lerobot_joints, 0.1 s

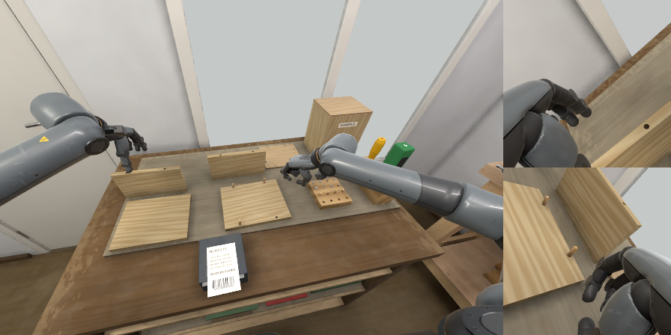R joints 35 74 -45 114 72 -47 6, 574 -232 70, 0 0 -100, 77 64 0, 7, tips 17 30 107, 25 63 109, 6 44 75, -13 40 66. L joints 44 77 -38 113 62 -68 44, 622 289 207, 0 0 -100, -100 5 0, 85, tips 17 4 124, 28 -97 125, 6 -98 124, -17 -97 121. Torso joints 634. Base. Head -8 43. Camera 132 -12 575, 73 -10 -68, -14 -99 0
{"right_j1.pos": 34.6, "right_j2.pos": 74.4, "right_j3.pos": -45.0, "right_j4.pos": 114.0, "right_j5.pos": 72.3, "right_j6.pos": -46.8, "right_j7.pos": 5.7, "right_grip.pos": 8, "right_thumb_x.pos": 17.4, "right_thumb_y.pos": 29.8, "right_thumb_z.pos": 107.4, "right_index_x.pos": 25.4, "right_index_y.pos": 63.3, "right_index_z.pos": 108.8, "right_middle_x.pos": 5.6, "right_middle_y.pos": 43.9, "right_middle_z.pos": 75.0, "right_ring_x.pos": -13.1, "right_ring_y.pos": 40.5, "right_ring_z.pos": 66.4, "left_j1.pos": 44.5, "left_j2.pos": 76.8, "left_j3.pos": -37.6, "left_j4.pos": 112.7, "left_j5.pos": 62.3, "left_j6.pos": -68.1, "left_j7.pos": 43.7, "left_grip.pos": 88, "left_thumb_x.pos": 17.3, "left_thumb_y.pos": 3.8, "left_thumb_z.pos": 124.0, "left_index_x.pos": 28.2, "left_index_y.pos": -97.4, "left_index_z.pos": 124.9, "left_middle_x.pos": 5.6, "left_middle_y.pos": -97.6, "left_middle_z.pos": 124.4, "left_ring_x.pos": -17.1, "left_ring_y.pos": -97.4, "left_ring_z.pos": 120.9, "t1.pos": 634.4, "forward.pos": 0.0, "left.pos": 0.0, "turn_left.pos": 0.0, "pan.pos": -7.8, "tilt.pos": 42.9}

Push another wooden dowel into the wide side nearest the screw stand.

{"right_j1.pos": 28.6, "right_j2.pos": 83.5, "right_j3.pos": -41.7, "right_j4.pos": 117.0, "right_j5.pos": 76.9, "right_j6.pos": -41.9, "right_j7.pos": 4.7, "right_grip.pos": 8, "right_thumb_x.pos": 17.2, "right_thumb_y.pos": 29.7, "right_thumb_z.pos": 107.3, "right_index_x.pos": 25.3, "right_index_y.pos": 63.2, "right_index_z.pos": 108.7, "right_middle_x.pos": 5.6, "right_middle_y.pos": 44.3, "right_middle_z.pos": 74.6, "right_ring_x.pos": -13.3, "right_ring_y.pos": 40.5, "right_ring_z.pos": 66.5, "left_j1.pos": 44.4, "left_j2.pos": 76.8, "left_j3.pos": -37.6, "left_j4.pos": 112.8, "left_j5.pos": 62.2, "left_j6.pos": -68.1, "left_j7.pos": 43.8, "left_grip.pos": 88, "left_thumb_x.pos": 17.2, "left_thumb_y.pos": 3.8, "left_thumb_z.pos": 124.0, "left_index_x.pos": 28.1, "left_index_y.pos": -97.2, "left_index_z.pos": 124.4, "left_middle_x.pos": 5.6, "left_middle_y.pos": -97.9, "left_middle_z.pos": 124.4, "left_ring_x.pos": -17.6, "left_ring_y.pos": -97.4, "left_ring_z.pos": 120.9, "t1.pos": 634.8, "forward.pos": 0.0, "left.pos": 0.0, "turn_left.pos": 0.0, "pan.pos": -7.8, "tilt.pos": 42.9}
